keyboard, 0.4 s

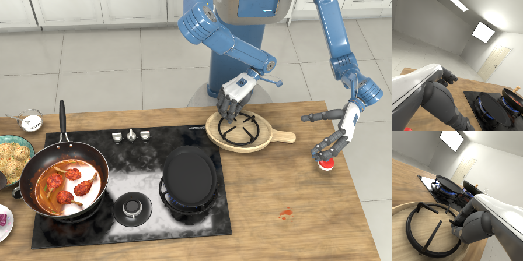R 200 1502 1214, -22 93 -29, -72 -35 -60, 0, tips 22 61 175, 31 74 179, 6 70 177, -18 74 172, -39 73 155. L 464 1306 984, -89 44 -9, -6 7 100, 136, tips 21 15 175, 30 -148 177, 6 -149 178, -18 -150 173, -40 -147 146. Camera 1549, 3 80 60, 100 -3 0

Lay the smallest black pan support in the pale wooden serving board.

R> f1 thumb -5 -24 10 index 1 20 8 middle -1 9 4 ring 0 3 0 little 0 1 0
